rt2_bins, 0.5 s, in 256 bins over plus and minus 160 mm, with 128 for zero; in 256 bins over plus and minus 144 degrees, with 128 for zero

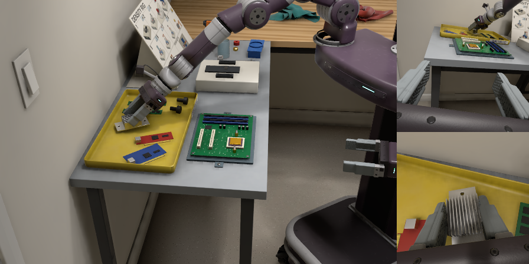R 729 -326 839, 78 -9 -62, -12 -99 0, 47. L 316 194 874, 70 -71 -7, -71 -70 -2, 94. Base. Camera 1089 894 1609, -36 -75 -55, -89 46 -3

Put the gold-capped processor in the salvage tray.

0 128 128 125 128 128 128 88 128 128 128 128 128 128 0 128 128 128
